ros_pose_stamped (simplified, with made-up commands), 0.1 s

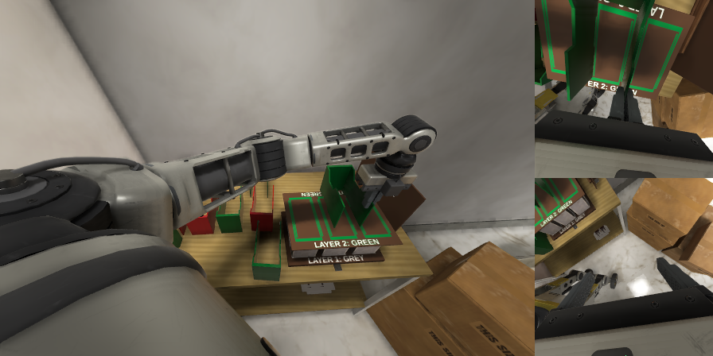R 267 -362 405, 37 14 -92, 36 -93 0, 110. L 523 24 252, 0 0 -100, 66 -75 0, 3. Base. Head 38 43. Camera 105 51 637, 58 45 -68, 62 -79 0
right_pose: {position: {x: 0.2666, y: -0.3622, z: 0.4047}, orientation: {x: -0.964, y: -0.178, z: -0.196, w: 0.037}}
right_gripper: {position: 0.1100}
left_pose: {position: {x: 0.5228, y: 0.0238, z: 0.2520}, orientation: {x: 0.936, y: 0.351, z: -0.001, w: 0.001}}
left_gripper: {position: 0.0033}
base: {forward: 0.0000, left: 0.0000, turn_left: 0.000}
head: {pan: 0.664, tilt: 0.751}

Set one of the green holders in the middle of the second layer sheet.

right_pose: {position: {x: 0.2664, y: -0.3622, z: 0.4047}, orientation: {x: -0.964, y: -0.178, z: -0.196, w: 0.037}}
left_pose: {position: {x: 0.5244, y: 0.0249, z: 0.2450}, orientation: {x: 0.935, y: 0.355, z: -0.002, w: -0.003}}
left_gripper: {position: 0.0000}
